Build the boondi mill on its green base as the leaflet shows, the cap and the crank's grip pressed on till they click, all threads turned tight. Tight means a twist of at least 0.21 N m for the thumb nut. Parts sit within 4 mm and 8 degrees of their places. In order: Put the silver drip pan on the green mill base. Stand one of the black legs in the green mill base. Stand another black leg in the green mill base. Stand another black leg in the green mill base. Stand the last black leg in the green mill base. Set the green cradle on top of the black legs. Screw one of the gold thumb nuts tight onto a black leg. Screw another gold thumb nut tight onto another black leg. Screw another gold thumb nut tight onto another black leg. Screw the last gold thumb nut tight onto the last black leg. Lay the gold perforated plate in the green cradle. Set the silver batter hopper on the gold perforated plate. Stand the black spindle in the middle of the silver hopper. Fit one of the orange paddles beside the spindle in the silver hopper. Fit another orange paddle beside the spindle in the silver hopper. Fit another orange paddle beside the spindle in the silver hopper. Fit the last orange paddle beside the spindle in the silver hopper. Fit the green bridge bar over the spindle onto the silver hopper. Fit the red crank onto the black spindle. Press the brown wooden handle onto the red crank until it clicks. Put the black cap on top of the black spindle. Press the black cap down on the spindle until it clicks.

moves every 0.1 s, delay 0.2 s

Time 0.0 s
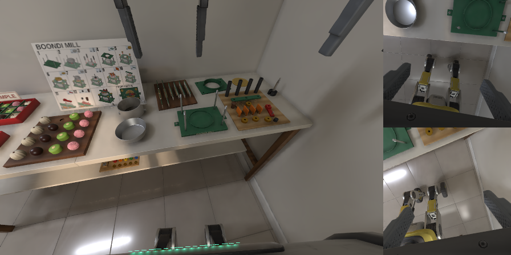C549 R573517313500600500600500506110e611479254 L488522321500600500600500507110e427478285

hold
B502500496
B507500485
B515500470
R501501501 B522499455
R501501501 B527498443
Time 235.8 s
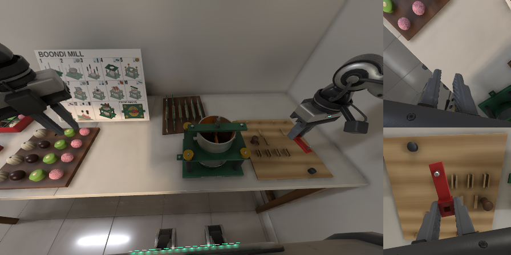C549 R580579316500600500406500465021e625520262 L423558301500600500578500563020e374511249

R442466496500467501500
R442466496499467501500
R442466496499467500500
R443466496500467500500
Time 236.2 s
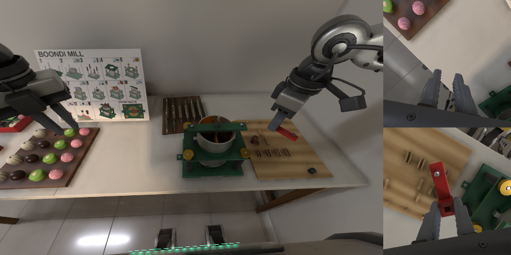C549 R555564314500600500435500424021e615509279 L423558301500600500578500563020e374511249

R444467496500468501500e458474530
R447471496500470501500 Le501496499
R455482497500475501500
R466495498500480500500
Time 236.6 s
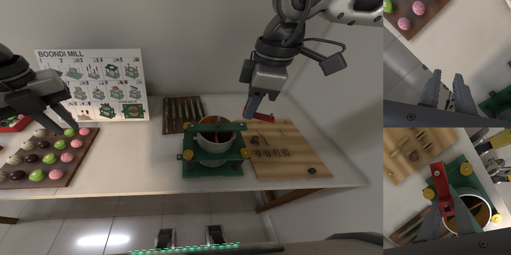C549 R530550312500600500479500402021e597498293 L423558301500600500578500563020e374510249

R481507499500488500500
R492513500
R498510500500499501500
hold
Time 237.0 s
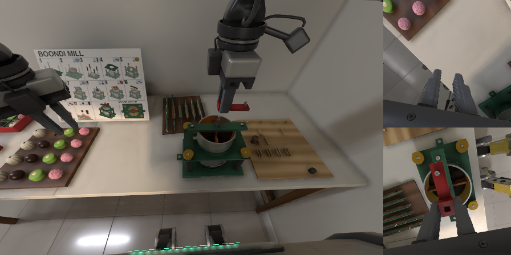C549 R518549311501600500504500400021e588498298 L423558301500600500578500563020e374510249

hold
hold
R501501500500501498500
R502503500500501497500
R501505500
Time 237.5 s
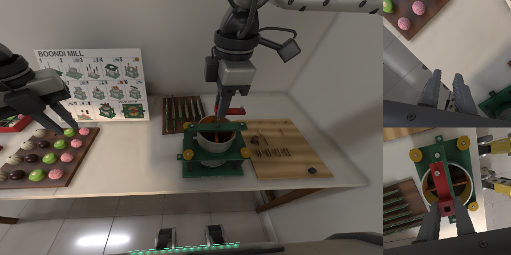C549 R517550311500600500504500400021e588498298 L423558301500600500578500563020e374510249

R500506500
R500506500
R500506500
R500507500
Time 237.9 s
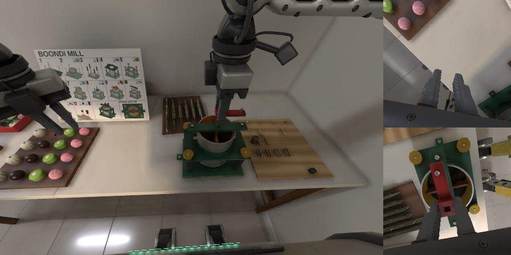C549 R518552311502600500503500400021e587499299 L423558301500600500578500563020e374510249

R500507500
R500507500
R500507500
R500507500
